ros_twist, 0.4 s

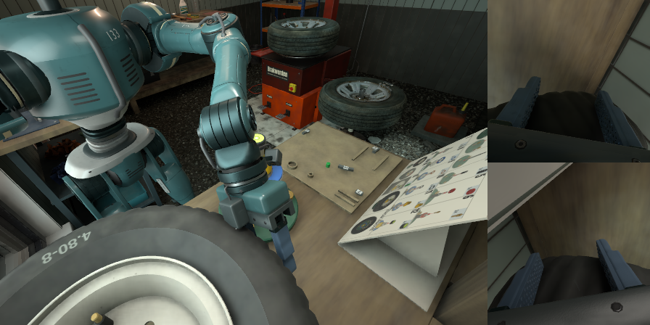R 574 -527 178, 43 19 -88, -90 16 -41, 62. L 636 -109 187, 45 -24 -86, 86 -14 49, 64. Base. Camera 713 -259 526, -45 60 -66, 83 56 -6

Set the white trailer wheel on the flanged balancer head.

right_twist: {linear: {x: -0.025, y: 0.106, z: 0.168}, angular: {x: 0.00, y: -0.01, z: 0.01}}
right_gripper: {position: 0.062}
left_twist: {linear: {x: -0.025, y: 0.108, z: 0.169}, angular: {x: 0.00, y: -0.02, z: 0.01}}
left_gripper: {position: 0.062}
cmd_vel: {linear: {x: 0.000, y: 0.000}, angular: {z: 0.000}}
